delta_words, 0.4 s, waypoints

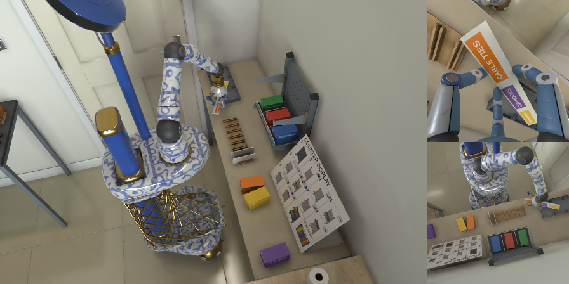R -65 1354 1333, 1 100 -1, -32 1 95, 47, tips 0 -28 146, 32 18 147, -25 14 146. Base. Camera 2217, -6 79 61, 100 8 0

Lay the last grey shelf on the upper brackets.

R left 21 down 8 near 1 tipaway 6 cw 13 close 16t501506498i483491494m511500497 B500500500
